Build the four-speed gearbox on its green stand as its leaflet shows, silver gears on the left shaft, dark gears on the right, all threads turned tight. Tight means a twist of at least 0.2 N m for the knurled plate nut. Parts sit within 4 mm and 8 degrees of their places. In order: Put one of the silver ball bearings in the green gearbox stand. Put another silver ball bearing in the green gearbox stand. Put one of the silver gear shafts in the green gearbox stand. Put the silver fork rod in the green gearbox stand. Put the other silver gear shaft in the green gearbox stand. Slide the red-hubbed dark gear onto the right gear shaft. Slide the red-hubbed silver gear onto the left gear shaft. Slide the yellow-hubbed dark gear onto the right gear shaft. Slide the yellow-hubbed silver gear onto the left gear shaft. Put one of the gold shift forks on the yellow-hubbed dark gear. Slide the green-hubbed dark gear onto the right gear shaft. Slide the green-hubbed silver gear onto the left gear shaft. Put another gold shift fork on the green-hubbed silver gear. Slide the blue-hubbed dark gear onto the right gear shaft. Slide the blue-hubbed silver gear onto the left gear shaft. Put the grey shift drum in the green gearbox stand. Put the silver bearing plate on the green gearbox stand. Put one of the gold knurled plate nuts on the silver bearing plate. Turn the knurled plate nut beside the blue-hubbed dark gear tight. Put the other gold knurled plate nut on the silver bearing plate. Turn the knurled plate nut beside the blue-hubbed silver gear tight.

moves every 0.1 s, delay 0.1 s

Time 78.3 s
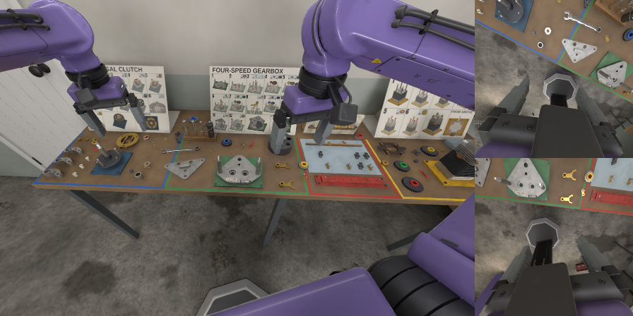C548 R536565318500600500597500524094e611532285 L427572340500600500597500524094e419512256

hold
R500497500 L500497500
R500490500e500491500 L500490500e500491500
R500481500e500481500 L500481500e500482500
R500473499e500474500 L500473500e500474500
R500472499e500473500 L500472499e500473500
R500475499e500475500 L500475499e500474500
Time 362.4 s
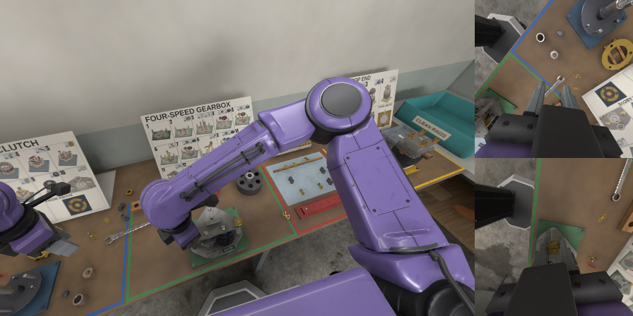C548 R469626286499600499442500581025e543539311 L396616280500600500418500557034e372568200

R501500501500568499500e490470478
R501500501500568499500
R502500500500568499500e488472474
R502500500500569499500
R502500500500569499500e487475469
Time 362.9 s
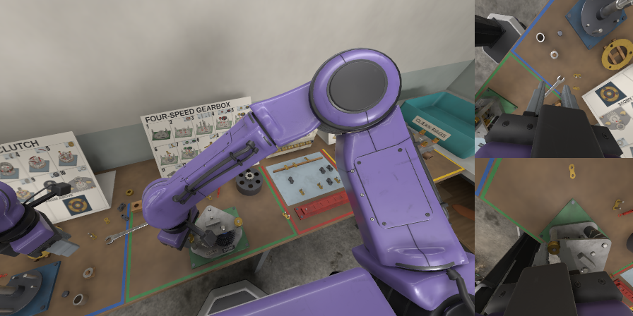C548 R469626286499600499541501591025e539526301 L396616280500600500418500557034e372568200

R502500500500569499500
R502500500500569499500e485480466
R501500500500565499500
R501500500501545499500
R501500500501523499500
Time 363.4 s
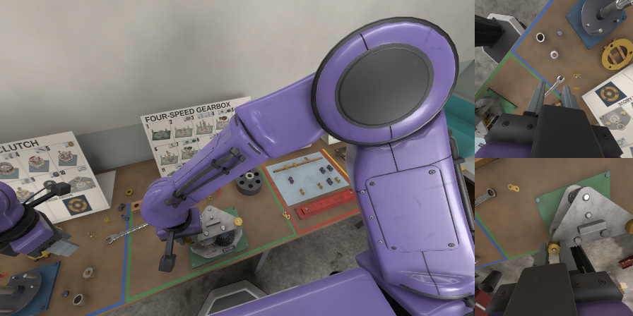C548 R469626286499600499599501512025e533516288 L396616280500600500418500557034e372568200

hold
hold
hold
R501500500500476499510e506507515
R501500500500453499508
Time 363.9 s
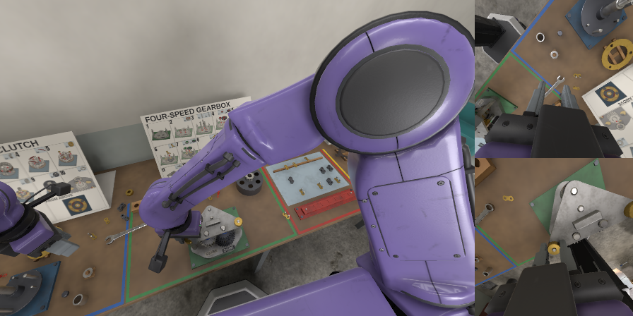C548 R469626286500600500600500506030e532514285 L396616280500600500418500557034e372568200

R501500500500435500500
R500500500500432500500e514522535
R500500500500432500500
R499500499500432500500
R500500500500432500500e512529530
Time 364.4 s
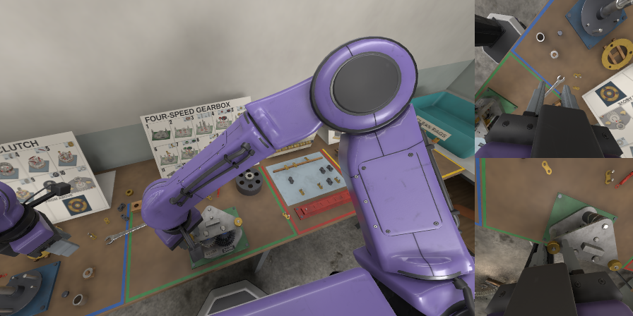C548 R469626286500600500557500582033e537522297 L396616280500600500418500557034e372568200

R500500500500431500500
R500500500500432500500
R500500500500432500500e509531522
R500501499500432500500
R500501500500431500500e509533520
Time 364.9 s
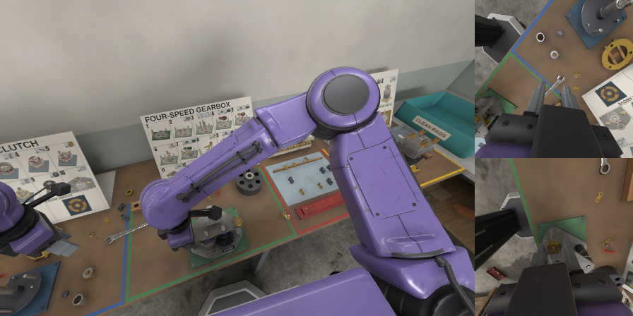C548 R469626286500600500457500591033e541534308 L396616280500600500418500557034e372568200

R501500500500431500500
R501500500500432500500e507532515
R501500500500432500500
R500500500500432501500e505532511
R500500500500431501500
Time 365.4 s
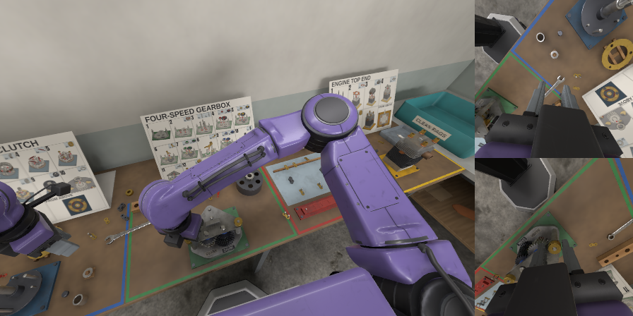C548 R470626286500600500400500498033e545550316 L396616280500600500418500557034e372568200

R500500500500431501500e505530508
R500501500500432500500e502532506
R500501500500432500500
R500500500500432500500e500531503
R500500500500431500500
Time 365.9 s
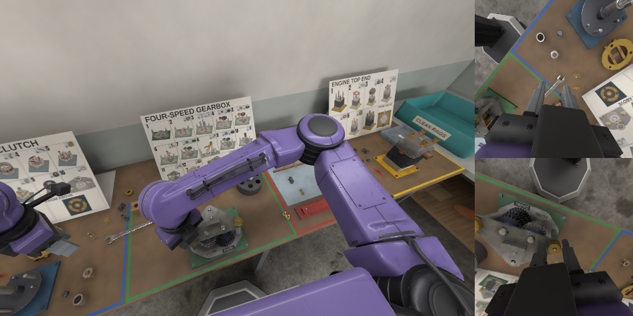C548 R470626286500600499452500413033e547564319 L396616280500600500418500557034e372568200

R500500500500431500500e500529501
R500500500500439500500
R500500500500478500500e500510500
R500500500500523500467
R501500499500557500500e501478500
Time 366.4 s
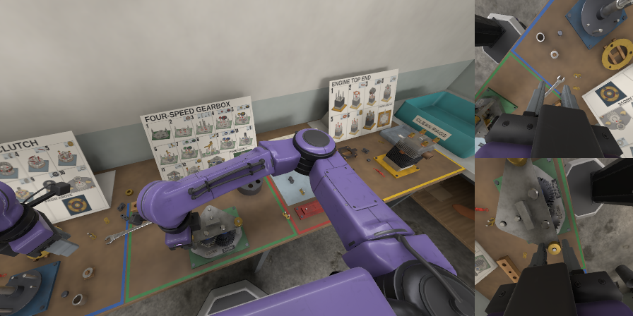C548 R469625286500600500515499401030e547572319 L396616280500600500418500557034e372568200

R501500500500568500500
R501500500500570500500e500472498
R501500500500570499500
R501500500500570499500e497471495
R501500500500570499500
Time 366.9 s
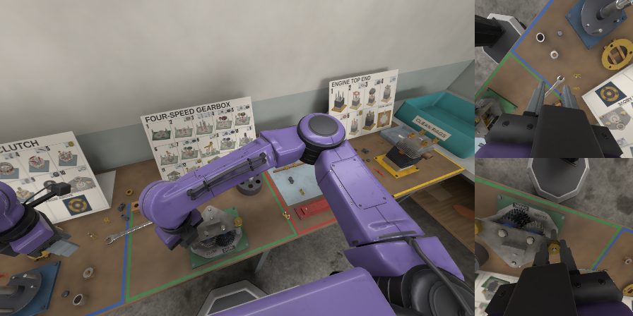C548 R469626286500600499424499435025e547561319 L396616280500600500418500557034e372568200

R501500500500570499500e496470492
R501500500500570499500
R501500500500569499500e494470489
R501500500500569499500
R501500500500569499500e492470486
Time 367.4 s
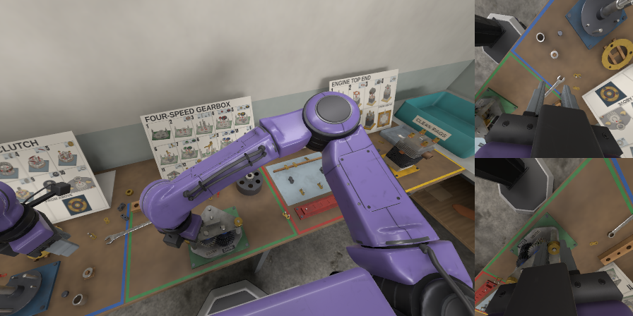C548 R469626286499600499410499543025e545544314 L396616280500600500418500557034e372568200

R501500500500570499500
R501500500500569499500e491470482
R501500500500569499500
R501500500499569499500e489471478
R501500500499570499500
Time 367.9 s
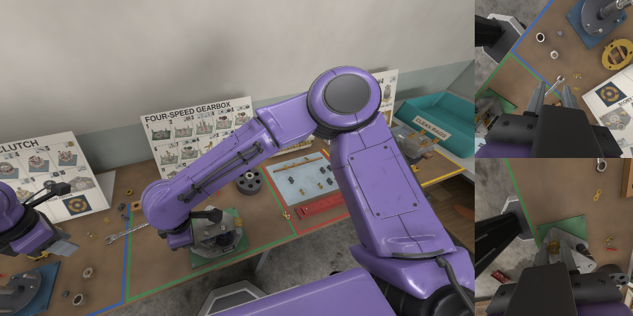C548 R469626286499600500483500599025e542534308 L396616280500600500418500557034e372568200

R501500500500570499500e488473474
R501500500500569499500
R501500500500569499500
R501500500500569499500e485476467
R501500500500569499500
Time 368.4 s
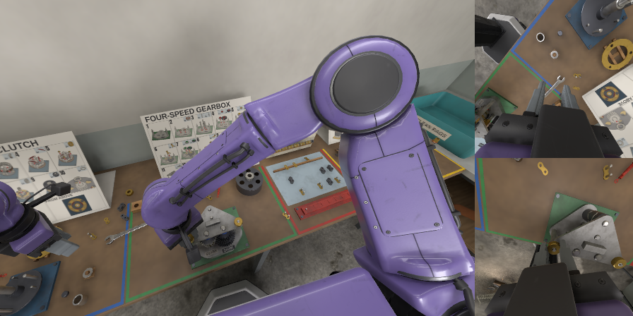C548 R469626286500600499578501563025e536521296 L396616280500600500418500557034e372568200

R501500500500565499500
R501500500501546499500
hold
hold
R501500500500501500500
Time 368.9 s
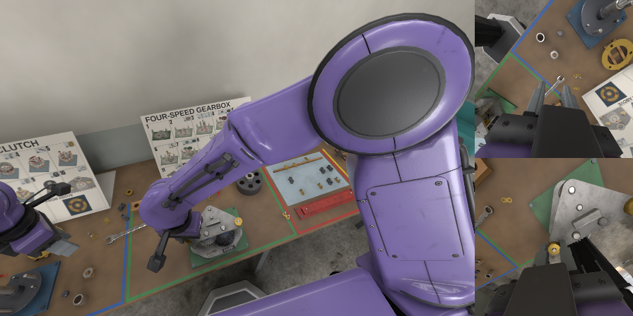C548 R469626286500600500600500496025e531514283 L396616280500600500418500557034e372568200

hold
hold
R501500500500475500510e507508516
R501500500500451500508
R500500500499433500500
R500500501500429500500e515523537
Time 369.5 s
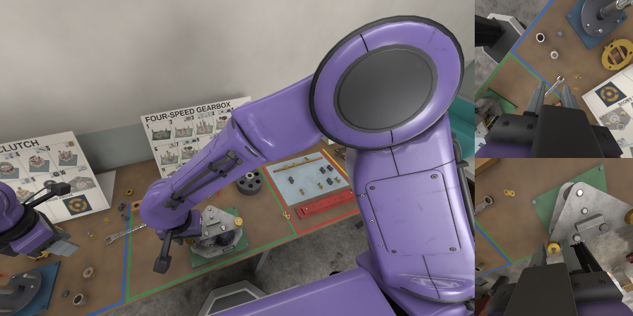C548 R470626286500600500598500520033e533516288 L396616280500600500418500557034e372568200

R500500500500429500500
R500500500500429501500
R500500500500429500500e513529530
R500500500500429500500
R500500500500429500500e510533526
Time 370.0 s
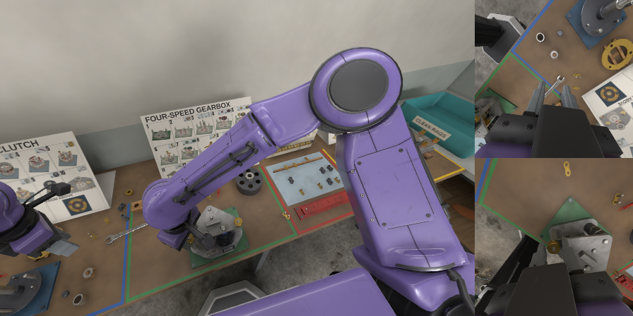C548 R470626286500600499518501598033e540530305 L396616280500600500418500557034e372568200

R500500500500429500500
R500501499500429501500e509533521
R500501499500429501500
R500500500500429500500e508534517
R500500500500429500500
